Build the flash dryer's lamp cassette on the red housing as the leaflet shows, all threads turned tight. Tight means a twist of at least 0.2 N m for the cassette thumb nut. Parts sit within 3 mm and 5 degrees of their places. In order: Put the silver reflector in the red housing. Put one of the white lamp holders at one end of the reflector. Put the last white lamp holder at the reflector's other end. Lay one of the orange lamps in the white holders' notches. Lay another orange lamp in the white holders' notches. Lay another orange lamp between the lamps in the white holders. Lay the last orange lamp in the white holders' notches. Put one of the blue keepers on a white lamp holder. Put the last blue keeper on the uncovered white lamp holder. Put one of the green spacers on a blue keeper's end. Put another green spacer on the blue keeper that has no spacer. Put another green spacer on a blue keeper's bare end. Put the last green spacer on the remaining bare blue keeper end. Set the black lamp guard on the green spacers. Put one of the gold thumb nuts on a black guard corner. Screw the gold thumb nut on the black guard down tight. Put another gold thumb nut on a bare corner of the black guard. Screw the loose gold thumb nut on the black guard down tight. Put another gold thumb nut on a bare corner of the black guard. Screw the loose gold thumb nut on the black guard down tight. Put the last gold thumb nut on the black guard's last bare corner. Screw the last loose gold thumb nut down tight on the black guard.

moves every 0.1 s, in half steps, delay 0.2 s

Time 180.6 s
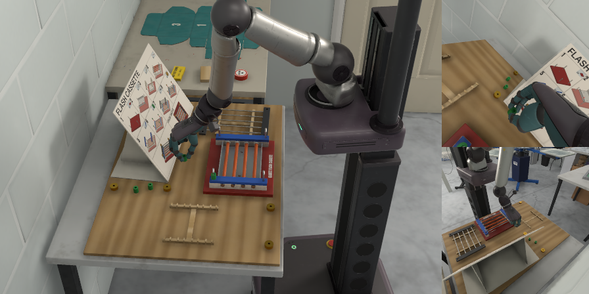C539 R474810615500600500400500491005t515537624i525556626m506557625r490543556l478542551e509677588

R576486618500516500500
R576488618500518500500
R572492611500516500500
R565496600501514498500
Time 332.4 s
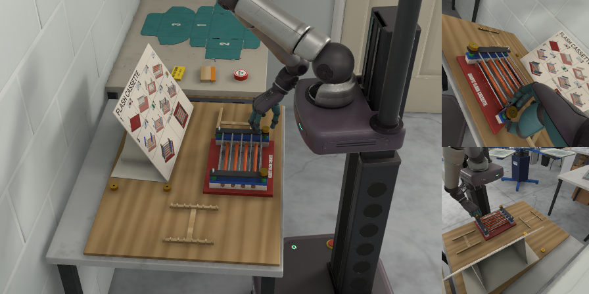C539 R538814652500600499409500459038t515521625i524573625m506573625r490540566l478539560e512693652

R502498499500454500500
R502498499500454500500
R502498499500454500500
R502500499500452500500
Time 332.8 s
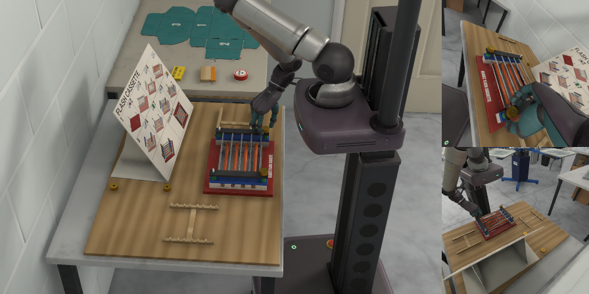C539 R539814652500600500423500436038t515521625i524573625m506573625r490540566l478539560e510693649

R502500499500452500500
R502500499500454500500
R502500499500454500500e481510470
R502500499500454500500
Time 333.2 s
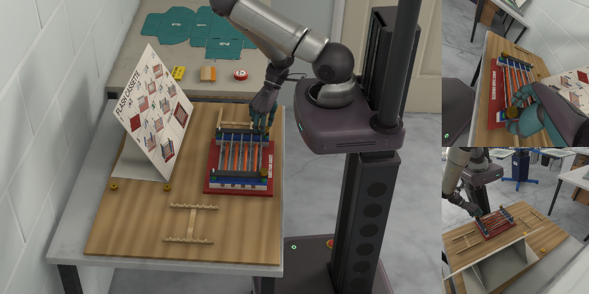C539 R539814652500600500444500417038t515521625i524573625m506573625r490540566l478539560e507694645

R502500499500452500500
R502498499500454500500
R502498499500454500500
R502498499500454500500
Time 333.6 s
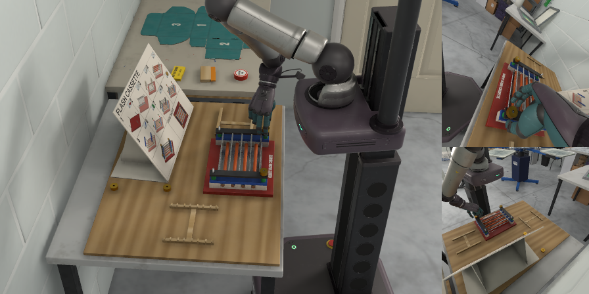C539 R539814651500600500468500405038t515521625i524573625m506573625r490540566l478539560e504695640

R500500500500454500500
R500500500500454500500
R502500499500452500500
R502500499500452500500
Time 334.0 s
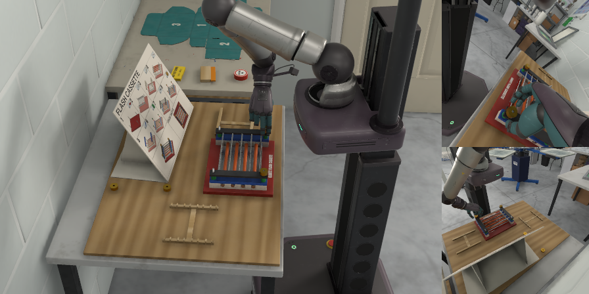C539 R538814651500600500494500400038t515521625i524573625m506573625r490540566l478539560e502696635

R502500499500454500500
R502498499500454500500
R502498499500454500500
R502498499500452500500
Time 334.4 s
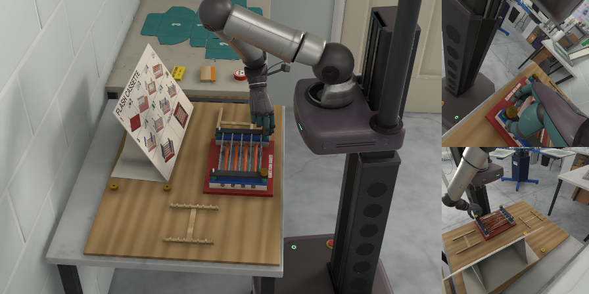C539 R538814651500600500522500402038t515521625i524573625m506573625r490540566l478539560e500697629

R502500499500452500500
R502500499500454500500
R502500501500460500500
R502500499500466500500
